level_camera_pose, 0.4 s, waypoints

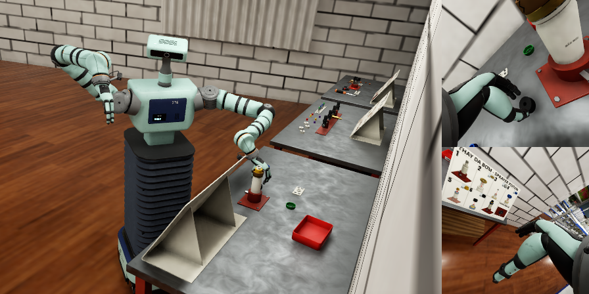R -370 498 1317, 0 100 0, 43 0 -90, 81, tips 13 -10 103, 18 89 104, 3 90 105. L 257 808 1494, 0 100 0, -98 0 22, 32, tips 12 -16 105, 18 -59 106, 3 -60 106. Base. Camera 850, 4 40 91, 100 -10 0
R407624579500600500543500410081t500500500i500500500m500500500 L564702623500600500402500522032t500500500i500500500m500500500 B500500500

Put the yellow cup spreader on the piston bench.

L562665614500600500409500541042t500504500i500492500m500493500
